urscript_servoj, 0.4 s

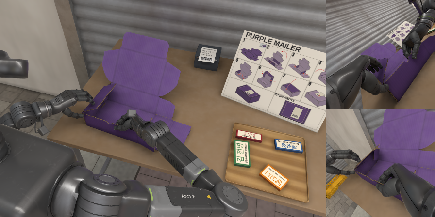R joints 49 52 -66 119 64 -31 64, 407 -32 846, -23 77 -59, 97 25 -6, 0, tips 17 42 123, 18 55 124, 4 54 124, -12 51 119, -27 55 109. L joints 4 37 -19 137 24 -41 13, 423 106 879, 53 -35 -78, -65 43 -63, 52, tips 15 -13 125, 21 -82 126, 4 -79 125, -12 -80 122, -28 -82 109. Torso joints 238. Base. Camera -135 -420 1651, 64 23 -74, 35 -94 1
servoj([0.8495, 0.9153, -1.1434, 2.0752, 1.1153, -0.5397, 1.1158]) # right
rq_move(255) # right
set_thumb([0.017, 0.042, 0.123]) # right
set_index([0.018, 0.055, 0.124]) # right
set_middle([0.004, 0.054, 0.124]) # right
set_ring([-0.012, 0.051, 0.119]) # right
set_little([-0.027, 0.055, 0.109]) # right
servoj([0.0754, 0.6381, -0.3377, 2.3838, 0.4172, -0.7165, 0.2303]) # left
rq_move(116) # left
set_thumb([0.015, -0.013, 0.125]) # left
set_index([0.021, -0.082, 0.126]) # left
set_middle([0.004, -0.079, 0.125]) # left
set_ring([-0.012, -0.080, 0.122]) # left
set_little([-0.028, -0.082, 0.109]) # left
set_torso([0.238])
set_base([0.000, 0.000, 0.0000])

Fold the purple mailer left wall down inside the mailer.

servoj([0.8587, 0.9172, -1.1423, 2.0814, 1.1279, -0.5632, 1.1239]) # right
set_thumb([0.015, 0.059, 0.116]) # right
set_index([0.019, 0.045, 0.120]) # right
set_middle([0.004, 0.051, 0.123]) # right
set_ring([-0.012, 0.049, 0.118]) # right
set_little([-0.027, 0.055, 0.108]) # right
servoj([0.0793, 0.6361, -0.3404, 2.3800, 0.4165, -0.7175, 0.2281]) # left
rq_move(167) # left
set_thumb([0.015, -0.021, 0.124]) # left
set_index([0.021, -0.077, 0.126]) # left
set_middle([0.004, -0.077, 0.124]) # left
set_ring([-0.012, -0.075, 0.122]) # left
set_little([-0.028, -0.077, 0.109]) # left
set_base([0.000, 0.000, -0.0004])
